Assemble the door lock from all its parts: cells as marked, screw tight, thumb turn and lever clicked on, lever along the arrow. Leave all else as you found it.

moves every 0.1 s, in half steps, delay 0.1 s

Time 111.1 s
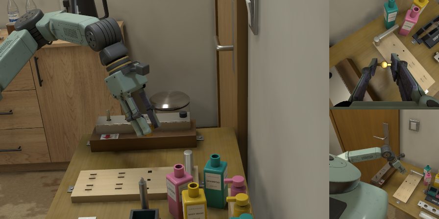C524 R484620492539587470440500420034e397575575

R453500587500462502500e403494514
R452500585500462502500e406494508
R453500587500462502500
R454500582500464500500
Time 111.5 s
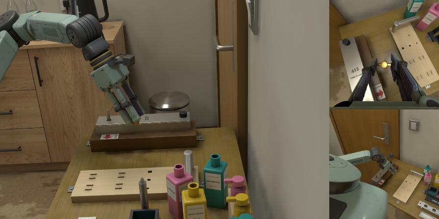C524 R474619510545587482464500407034e377575579

R456500580502466500500
R459500572502470500500
R471500554500476502500
R480500537500484502500
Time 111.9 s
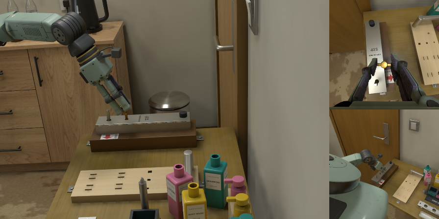C524 R464619527549587494487500401034e358576578

R489500522500490502500
R494500513500494500500
hold
hold
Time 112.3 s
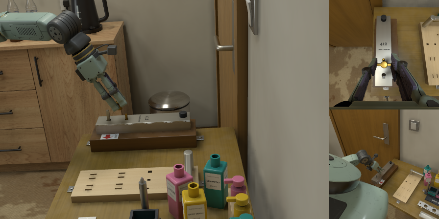C524 R461619533548587498496500400034e353576577

hold
hold
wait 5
R506504501
R512510500
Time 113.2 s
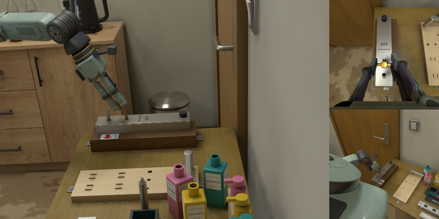C524 R462619533549587498496500400034e353576577

R516512500
R516510500
R514506500
R508506499
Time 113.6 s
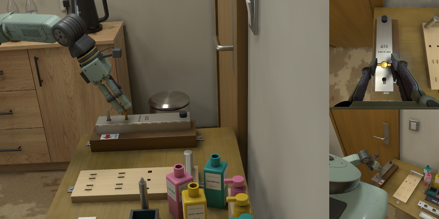C524 R465622533548587498496500400034e356575578

R504510499
R500516500
R500520500
R500518500
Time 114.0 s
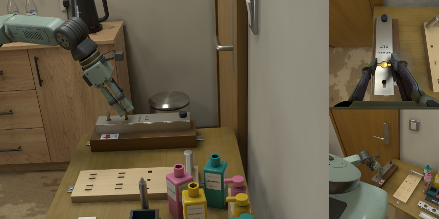C524 R466624533549587498496500400034e357576578

R500510500
hold
hold
hold
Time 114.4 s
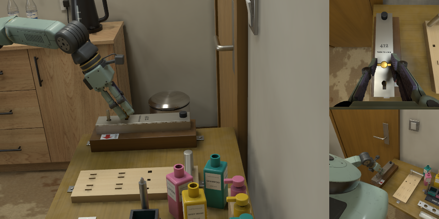C524 R466626532549587498497500400034e357577578

hold
R500506500
R502512500
R502516500
R502520500
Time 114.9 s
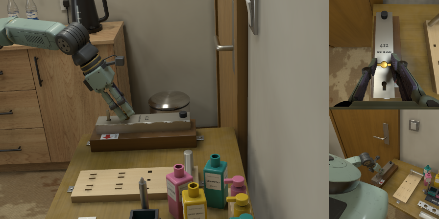C524 R466627532549587498497500400034e358577578

R504526499
R506530501
R506530501
hold
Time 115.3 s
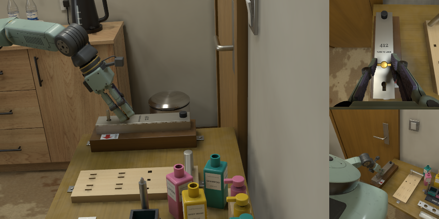C524 R466628532550587498497500400035e357578579

hold
R504518501
R502510502
R500504502
R498496500
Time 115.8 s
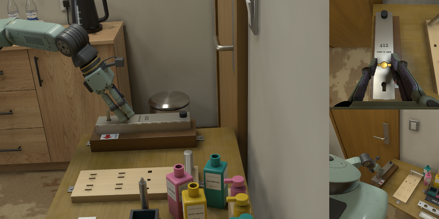C524 R466628532549587498497500400034e357578579

hold
hold
hold
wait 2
R498498500500500502513
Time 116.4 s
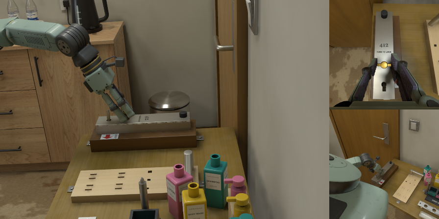C524 R466628532549587498497500400034e357578579

R498500500
hold
hold
hold
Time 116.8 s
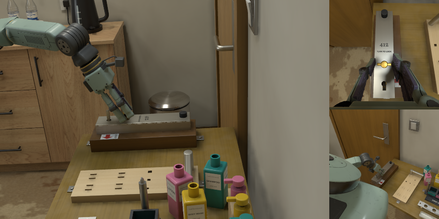C524 R466628532548588498497500400048e358577579

hold
R494490501
R488478500
R486464498
